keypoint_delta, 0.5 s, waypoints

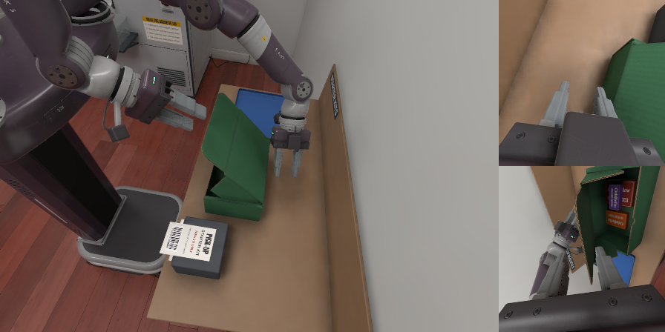R -81 375 383, 79 59 15, -60 79 7, 42. L 159 556 384, 2 84 -55, -100 -1 -5, 40. Base. Camera 656, 8 81 58, 99 -10 0

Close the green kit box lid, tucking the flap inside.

R513532511506486499512490498 L494520500498500500498500499 B500500500
